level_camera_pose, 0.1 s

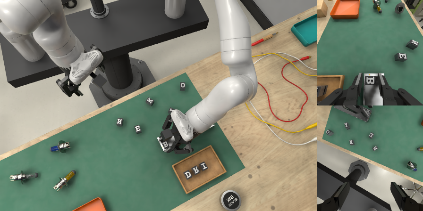R -192 660 315, 9 100 1, -63 6 -77, 85. L 33 820 168, -52 81 -25, -44 0 90, 34. Camera 1717, 0 94 34, 100 0 0
R452665329509600501437506423085 L508705292448581475456500590034

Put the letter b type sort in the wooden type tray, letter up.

L508705292448581475456500590016
